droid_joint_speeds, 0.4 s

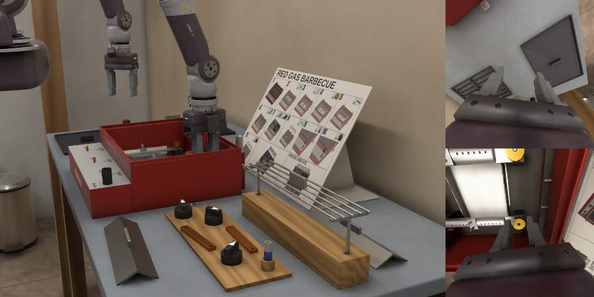R joints -10 55 34 67 -1 24 92, 490 -117 78, 1 0 -100, 99 14 1, 32. L joints 30 35 32 90 0 24 21, 399 381 178, -1 -1 -100, -77 64 0, 64. Torso joints 853. Base. Camera 67 -1244 439, 37 89 -27, 92 -39 -2

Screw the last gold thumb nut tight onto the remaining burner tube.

[0.01, 0.02, -0.02, 0.00, 0.03, 0.02, -2.23, 0.66, 0.00, 0.00, 0.00, 0.00, 0.00, 0.00, 0.00, 0.32, 0.000, 0.000, 0.000, 0.000]
